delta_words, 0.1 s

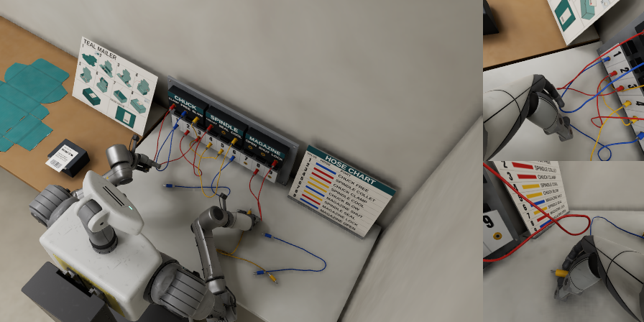R 168 1711 837, 24 77 60, 93 0 -38, 10, tips 17 32 121, 18 70 123, 7 47 80, -11 44 71. L -215 1585 979, 84 55 4, 48 -70 -52, 12, tips 16 -31 122, 18 -71 123, 7 -47 80, -11 -44 71. Base. Camera 1715, 7 84 54, 100 -8 0

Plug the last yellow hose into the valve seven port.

R down 3 tipaway 0 close 6t500504501i500495501m500500500r500500500 L right 0t500500500i499500500m500500500r500500500 B500500500
